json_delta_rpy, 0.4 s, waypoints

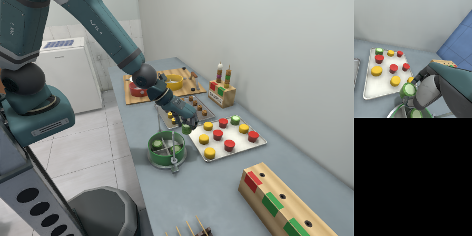R 421 -399 965, 21 10 -97, 37 -93 -1, 20, tips 15 22 124, 15 72 125, 6 43 70. Base. Camera 38 -767 1382, 55 60 -58, 73 -69 -2

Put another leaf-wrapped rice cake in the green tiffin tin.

{"arm": {"position": {"x": -42.4, "y": 40.4, "z": -9.8}, "rotation": {"roll": 0.2, "pitch": 0.5, "yaw": -0.5}, "grip": 0.06, "thumb": {"thumb_x": 0.1, "thumb_y": 2.9, "thumb_z": -0.5}, "index": {"index_x": 0.2, "index_y": -2.9, "index_z": -0.5}, "middle": {"middle_x": 0.0, "middle_y": 0.0, "middle_z": -0.1}}}
